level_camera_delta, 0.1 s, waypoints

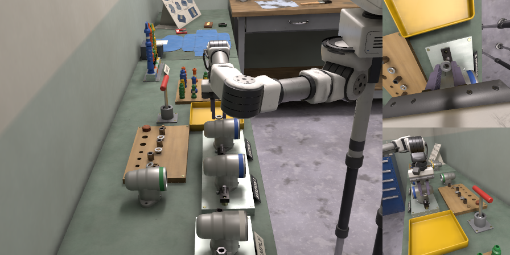R 62 640 1303, -1 100 1, 100 1 -4, 25. Base. Camera 746, -2 46 89, 100 5 0

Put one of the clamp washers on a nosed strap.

R504516498500499500475 B500500500
